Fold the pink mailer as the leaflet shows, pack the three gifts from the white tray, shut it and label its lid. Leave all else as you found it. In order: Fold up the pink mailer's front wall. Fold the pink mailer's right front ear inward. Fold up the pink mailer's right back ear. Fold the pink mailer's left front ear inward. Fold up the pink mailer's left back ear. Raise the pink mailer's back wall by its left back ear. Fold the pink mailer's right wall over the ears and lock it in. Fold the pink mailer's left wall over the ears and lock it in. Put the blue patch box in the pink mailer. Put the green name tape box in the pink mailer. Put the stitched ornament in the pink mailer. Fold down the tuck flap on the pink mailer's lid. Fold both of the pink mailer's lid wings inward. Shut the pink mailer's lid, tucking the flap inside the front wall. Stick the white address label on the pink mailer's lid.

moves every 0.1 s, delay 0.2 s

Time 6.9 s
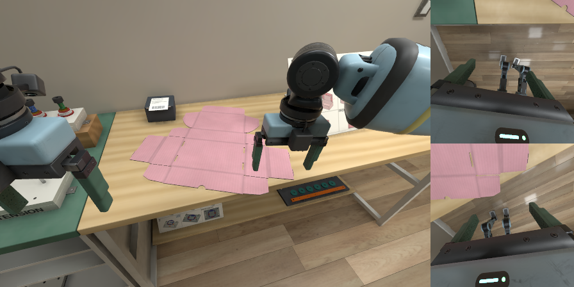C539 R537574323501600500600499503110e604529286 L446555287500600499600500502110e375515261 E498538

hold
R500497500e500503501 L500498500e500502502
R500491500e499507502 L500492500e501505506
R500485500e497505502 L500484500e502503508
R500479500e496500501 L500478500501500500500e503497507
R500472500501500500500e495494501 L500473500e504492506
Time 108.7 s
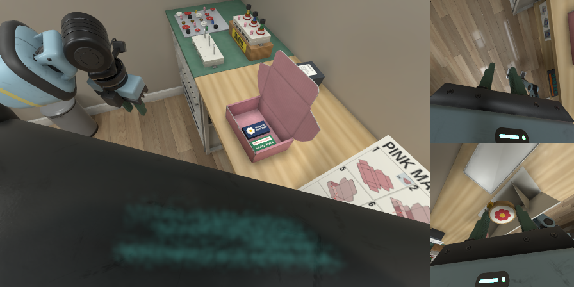C558 R649577247479598505478500402056e632534173 L444596340499598517596505474032e375558299 E516558

R451497534
R451499535
R451500535500500501500
R451501534
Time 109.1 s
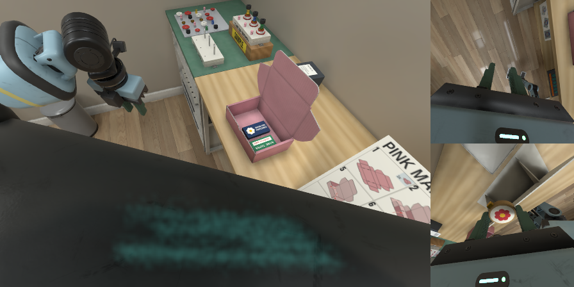C558 R628572261479598505478500402056e637535183 L444596340499598517596505474032e375558299 E516558

R452501533
R455500531e506505548
R465499525e503502539
R476499517
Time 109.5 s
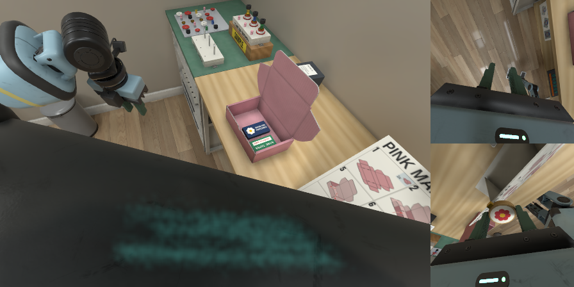C558 R607572276478598505478500402056e641538202 L444596340499598517596505474032e375558299 E516558

R488500508
hold
hold
hold
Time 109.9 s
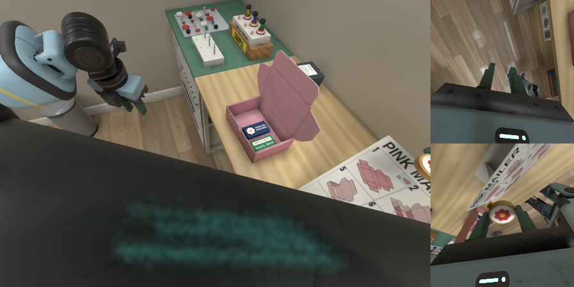C558 R596572284478598505478500402056e642539215 L444596340499598517596505474032e375558299 E516558

hold
hold
B500501499
B501503496
B503507491
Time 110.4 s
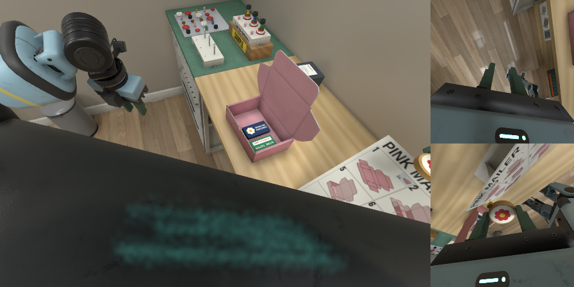C558 R596572284478597505478500402056e642539215 L444596340499598517596505474032e375558299 E516558

B505511486
B506514481
B508517477
B509521473
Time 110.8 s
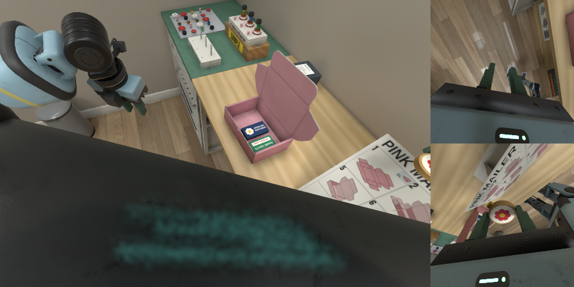C558 R596572284478597505478500402056e643539215 L444596340499598517596505474032e375558297 E516558

B511524469
B512526464
B513529461
B514531458
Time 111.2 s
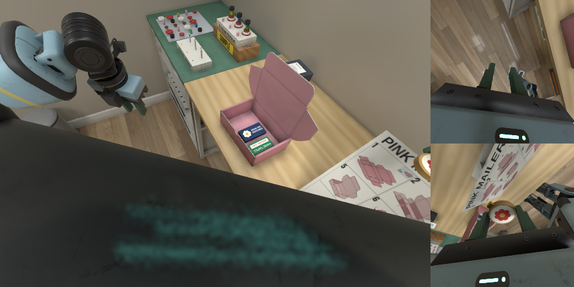C558 R596572284478597505478500402056e643539216 L444596340499598517596505474032e375558296 E516558

B515533456
B516535453
B517536452
B518537450
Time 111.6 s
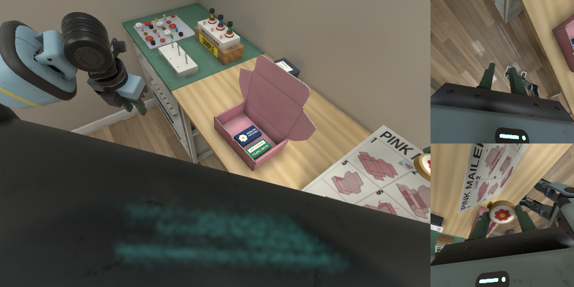C558 R596572284478597505478500402056e644539216 L444596340499598517596505474032e375558296 E516558

B518538449
B518539448
B518538448
B518538448
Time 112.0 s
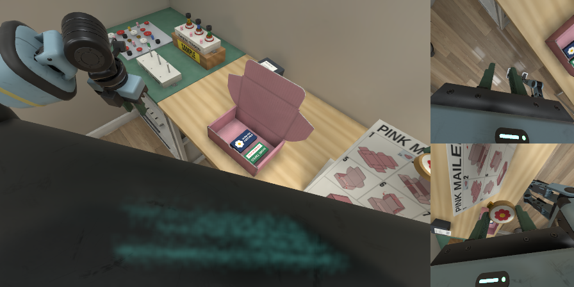C558 R596572284478597505478500402056e644539216 L444596340499598517596505474032e375558295 E516558

B518538449
B518537451
B517536452
B516534454
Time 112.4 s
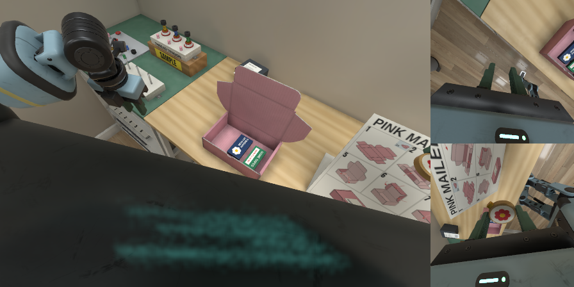C558 R596572284478597505478500402056e644539216 L444596340499598517596505474032e375558295 E516558

B515532457
B514530460
B513528462
B511525466
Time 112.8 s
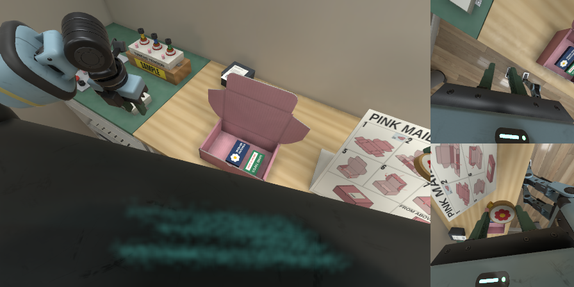C558 R596572284478597505478500402056e644539216 L444596340499598517596505474032e375558296 E516558

B510522470
B508519475
B507516478
B506513483
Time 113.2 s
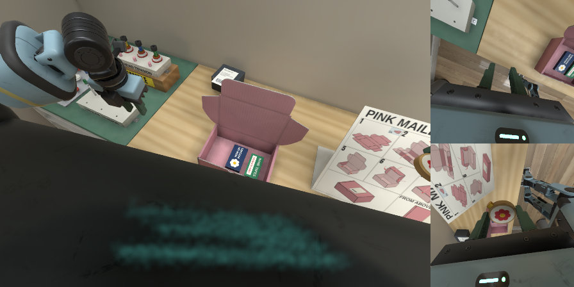C558 R596572284478597505478500402056e643539215 L444596340500598517596505474032e375558297 E516558

B504509488
B502505493
hold
hold
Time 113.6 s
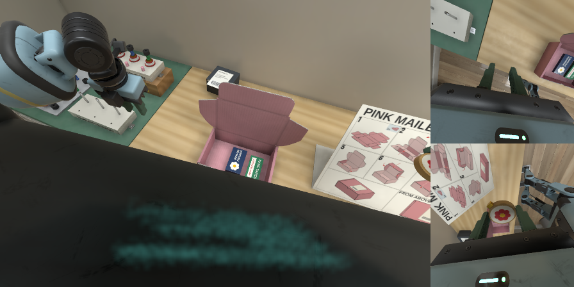C558 R596572284478597505478500402056e643539214 L444596340500599517596505474032e375558298 E516558

hold
hold
R498501501
R489504505
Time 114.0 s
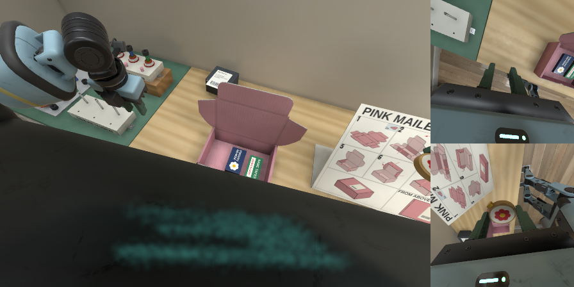C558 R596572284478597505478500402056e642539215 L444596340499598517596505474032e375558299 E516558

R477509510
R464514516
R454517520
R449519522
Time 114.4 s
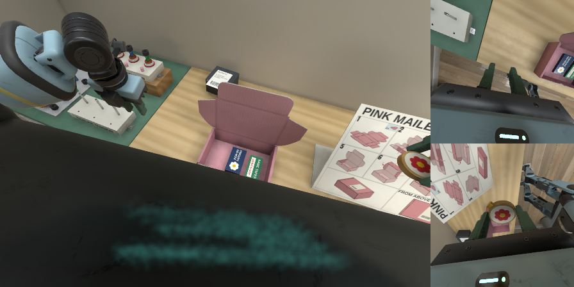C558 R590575287478597505478500402056e642539219 L444596340499598517596505474032e375558299 E516558

R447520523
R448520523e480509554
R448520523e476509552
R448520523e472511550
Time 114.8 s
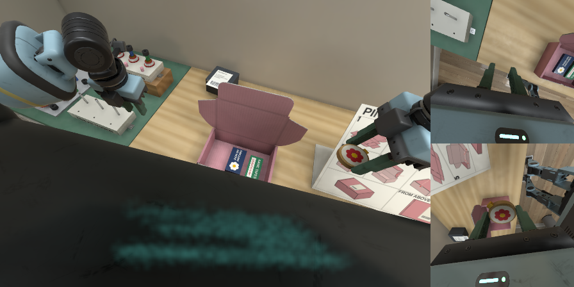C558 R568583296478597505478500402056e637544240 L444596340499598517596505474032e375558299 E516558

R447520523e467512549
R448520523e464512546
R449520523500501500500e461512542
R450520522e455530536
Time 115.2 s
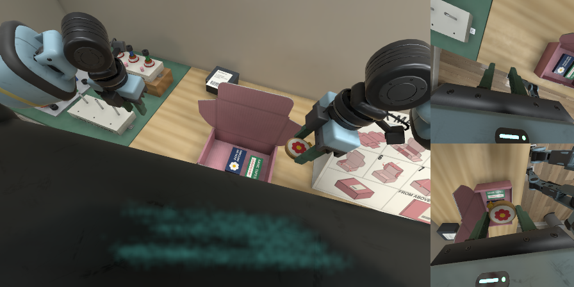C558 R545592306478597505478500402056e625548262 L444596340499598517596505474032e375558299 E516558

R450519522e448548528
R450522522e446545523
R451524522
R456531521
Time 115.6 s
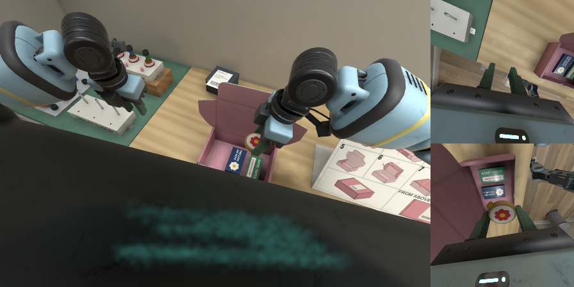C558 R523600315478597505478500403056e606561278 L444596340499598517596505474032e375558299 E516558

R463539520
R474549516
R484555512
R493558508e487522493
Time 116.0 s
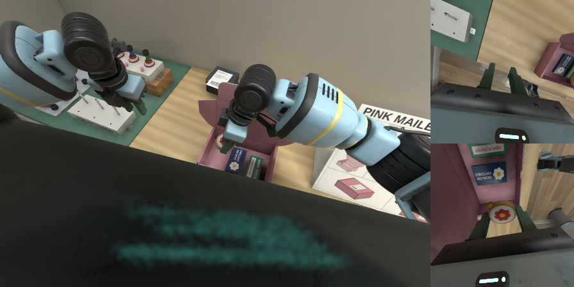C558 R505615324478598505478500402056e586571285 L444596340499598517596505474032e375558299 E516558

R499556504500500500500e492520491
R502546501e495517491
R502534500
R502524500
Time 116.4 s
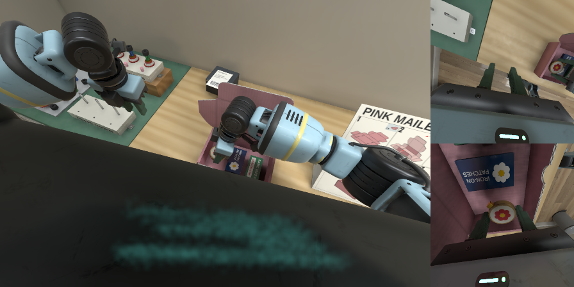C558 R501639326478598505478500402056e579580283 L444596340499598517596505474032e375558299 E516558

R501518500
R501511500
hold
hold
